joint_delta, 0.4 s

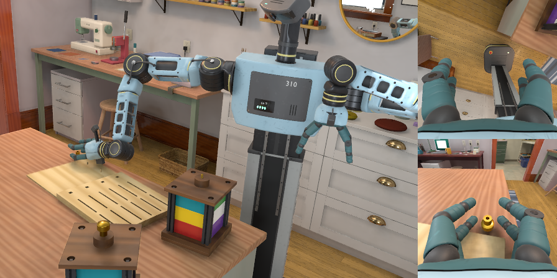R joints 60 93 -117 101 -161 94 61, 185 -702 44, -25 -94 -24, -97 26 0, 36, tips 18 -26 131, 19 26 131, -19 26 131, -19 -26 131. L joints 101 53 -77 122 -72 105 -18, 370 168 277, 0 0 -100, 0 -100 0, 112, tips 19 66 131, 19 -66 131, -19 -66 131, -19 66 131. Torso joints 722. Base. Camera 1513 147 712, -90 -24 -36, -28 96 8

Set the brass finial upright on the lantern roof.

R500501500502500500500489t500505500i500495500m500495500r500506500 B500500500
